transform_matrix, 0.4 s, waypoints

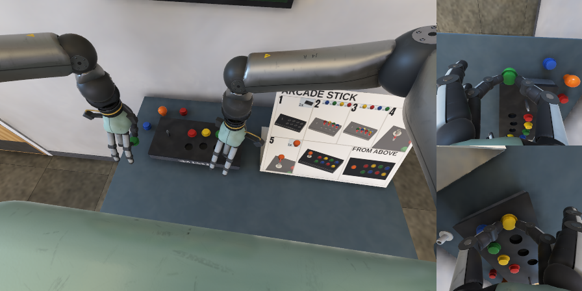R 466 15 860, 0 1 -100, -94 35 0, 20, tips 0 -20 144, 23 93 137, 0 17 146, -23 93 137. L 440 342 893, 0 0 -100, 100 -1 0, 18, tips 0 19 144, 23 -78 145, 0 -17 146, -23 -78 145. Base. Head 8 60. Camera 121 12 1474, 49 7 -87, 14 -99 0
right matrix: -0.350 -0.937 -0.001 0.466 -0.937 0.350 0.009 0.015 -0.009 0.004 -1.000 0.860; gripper: 0.020; thumb: 0.000 -0.020 0.144; index: 0.023 0.093 0.137; middle: 0.000 0.017 0.146; ring: -0.023 0.093 0.137
left matrix: 0.013 1.000 -0.003 0.440 1.000 -0.013 -0.003 0.342 -0.003 -0.003 -1.000 0.893; gripper: 0.018; thumb: 0.000 0.019 0.144; index: 0.023 -0.078 0.145; middle: 0.000 -0.017 0.146; ring: -0.023 -0.078 0.145
base: 0.000 0.000 0.000
head: 0.139 1.045

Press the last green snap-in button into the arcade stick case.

right matrix: -0.350 -0.937 0.001 0.466 -0.937 0.350 0.009 0.014 -0.008 0.002 -1.000 0.855; gripper: 0.005; thumb: 0.000 -0.016 0.143; middle: 0.000 0.011 0.144; ring: -0.023 0.092 0.137
left matrix: 0.013 1.000 -0.003 0.441 1.000 -0.013 0.000 0.342 0.000 -0.003 -1.000 0.893; gripper: 0.004; thumb: 0.000 0.007 0.140; middle: 0.000 0.001 0.139
head: 0.137 1.042
